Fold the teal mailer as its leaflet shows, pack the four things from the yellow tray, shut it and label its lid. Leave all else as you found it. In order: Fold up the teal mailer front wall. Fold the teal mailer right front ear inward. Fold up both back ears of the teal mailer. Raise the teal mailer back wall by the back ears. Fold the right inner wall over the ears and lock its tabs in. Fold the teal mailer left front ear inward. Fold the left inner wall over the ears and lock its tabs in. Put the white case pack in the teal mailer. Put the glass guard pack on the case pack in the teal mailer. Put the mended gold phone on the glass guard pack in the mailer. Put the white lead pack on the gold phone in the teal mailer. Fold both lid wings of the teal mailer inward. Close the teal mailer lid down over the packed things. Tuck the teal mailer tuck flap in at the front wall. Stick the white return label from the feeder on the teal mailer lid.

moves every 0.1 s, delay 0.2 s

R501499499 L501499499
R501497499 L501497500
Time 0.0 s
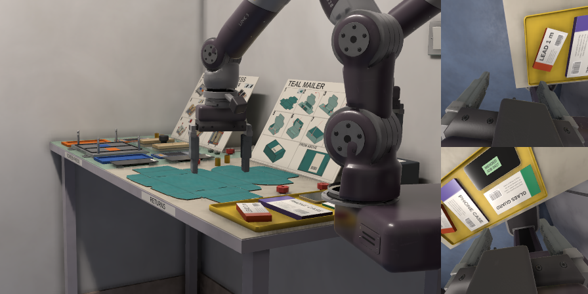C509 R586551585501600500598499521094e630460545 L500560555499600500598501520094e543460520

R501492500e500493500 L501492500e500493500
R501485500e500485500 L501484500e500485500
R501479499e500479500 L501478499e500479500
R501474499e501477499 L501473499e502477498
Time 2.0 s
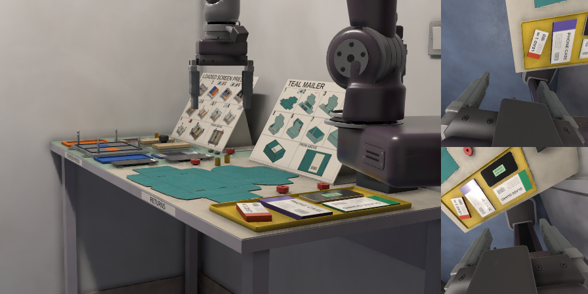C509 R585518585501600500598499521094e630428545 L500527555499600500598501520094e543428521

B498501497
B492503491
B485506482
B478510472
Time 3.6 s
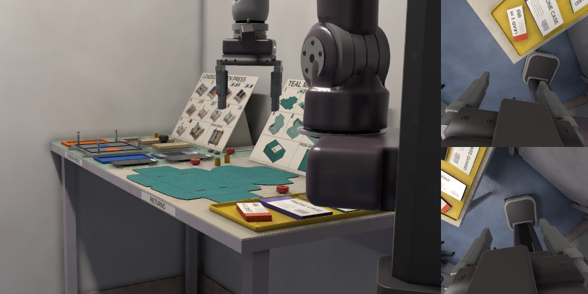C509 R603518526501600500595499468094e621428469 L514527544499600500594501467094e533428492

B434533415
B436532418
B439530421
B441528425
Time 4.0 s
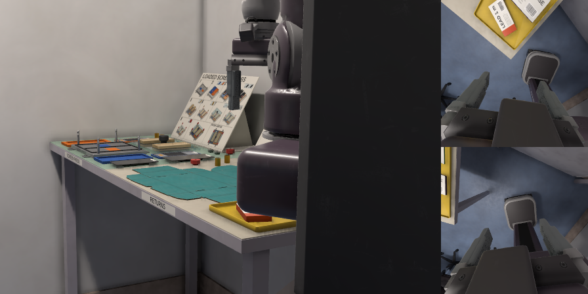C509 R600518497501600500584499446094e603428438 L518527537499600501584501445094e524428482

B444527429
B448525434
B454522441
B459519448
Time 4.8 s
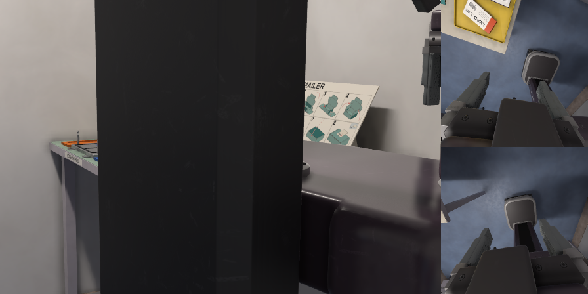C509 R584518461501600499561499420094e567428404 L520527526500600501560501420094e508428472

B492503490
B498503497
B501505500
B501511501
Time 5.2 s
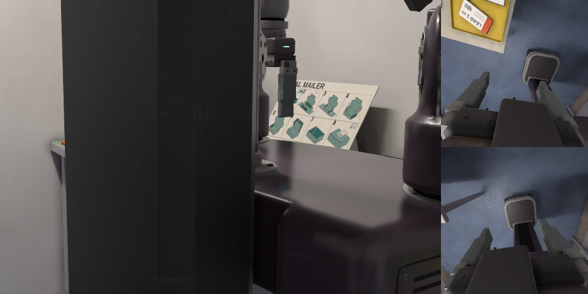C509 R582518457501600499558499418094e563428401 L520527524500600501557501418094e506428471

B500517501
B500523501
B500528500
B500534500
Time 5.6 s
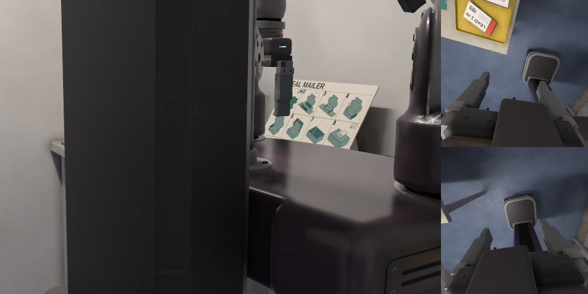C509 R579518463500600499558499418094e560428406 L517527530500600501557501418094e502428477

B500539500
B500543501
B500548501
B500552501
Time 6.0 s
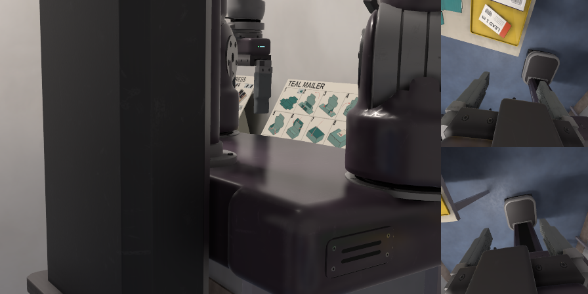C509 R570518476500600499558499418094e550428420 L508527543500600501557501418094e493428490

B500557501
B500560501
B500563501
B500567501
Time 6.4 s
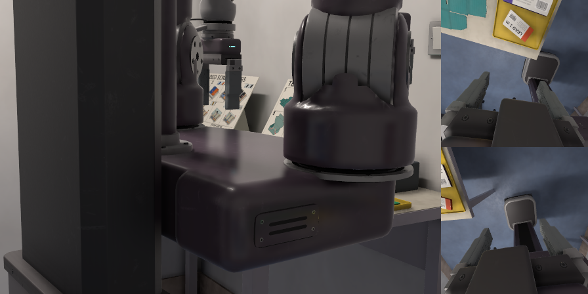C509 R556518495500600499558499419094e537428439 L494527562500600501558501418094e480428508

B500569501
B500572501
B500574501
B500574501
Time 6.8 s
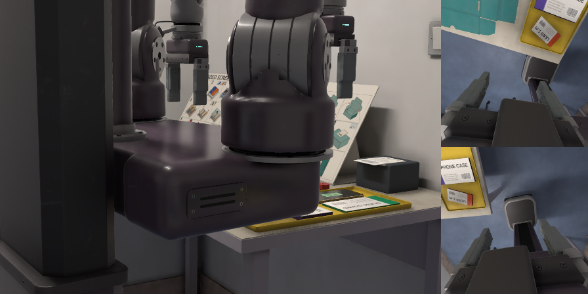C509 R539518519500600499558499419094e520428462 L477527586500600501558501419094e463428532

B500574501
B500576501
B500575502
B500575502
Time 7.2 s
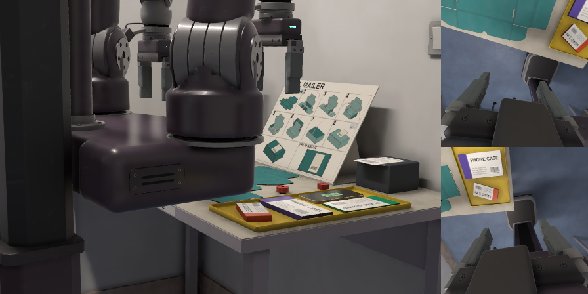C509 R521518545501600499559499419094e502428488 L459527612500600501558501419094e444428558

B501573501
B501574501
B500571501
B500569501
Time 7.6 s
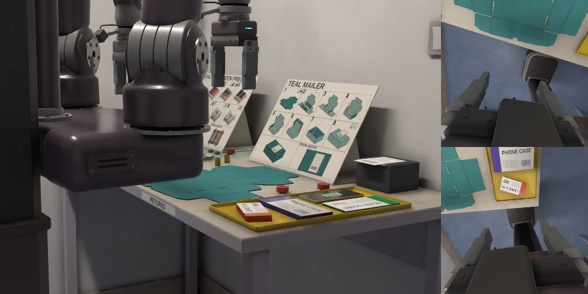C509 R503518571501600499559499419094e485428514 L440527637500600501559501419094e426428583

B500566501
B500563501
B500560501
B500556501
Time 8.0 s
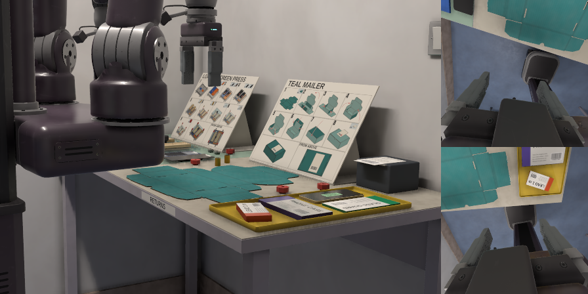C509 R486518594501600499559499419094e468428537 L423527660500600501559500419094e410428606

B500551501
B500548501
B500543500
B500539500
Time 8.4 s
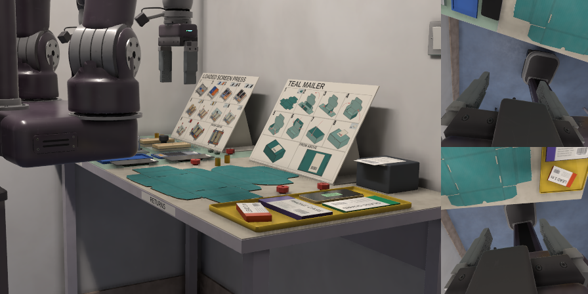C509 R473518612501600499559499420094e455428555 L410527678500600501559500419094e396428624

B500533500
B500528501
B500522501
B500516500
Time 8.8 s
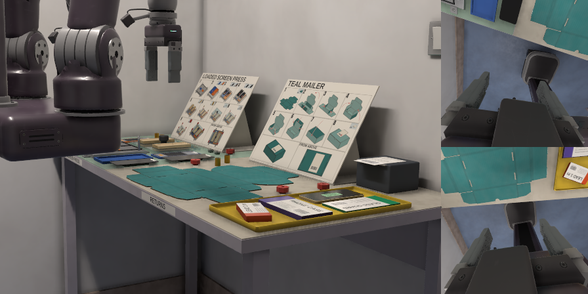C509 R464518624501600499560499420094e446428567 L401527690500600501559500419094e388428636

B500511500
hold
hold
hold
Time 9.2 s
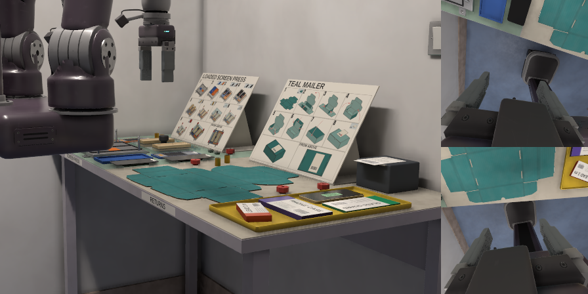C509 R461518628501600499560499420094e444428571 L398527694500600501559500419094e385428639

hold
hold
hold
hold
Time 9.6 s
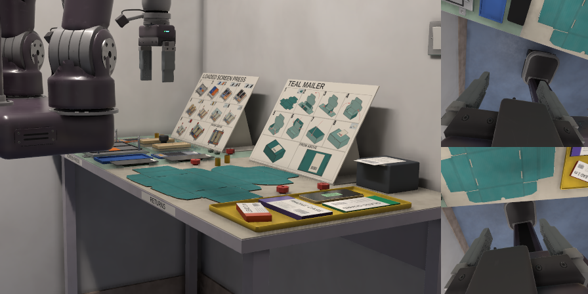C509 R462518628501600499560499420094e444428571 L398527693500600501559501419094e385428640

hold
hold
B506501497
B517504491
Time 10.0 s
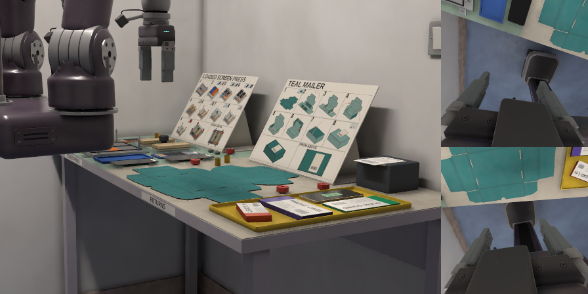C509 R461518628501600499560499420094e444428571 L398527693500600501559501419094e385428640

B525506487
B522505488
hold
hold
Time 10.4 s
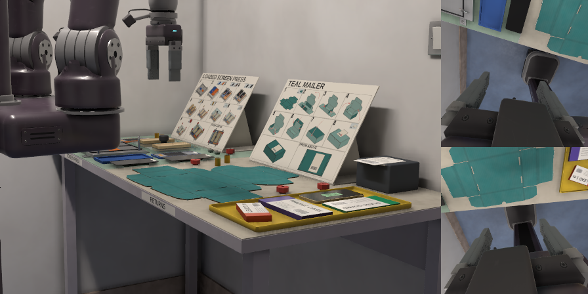C509 R469519633500600499557499418094e449428575 L408527700500600500557501418094e392428646

hold
hold
hold
hold
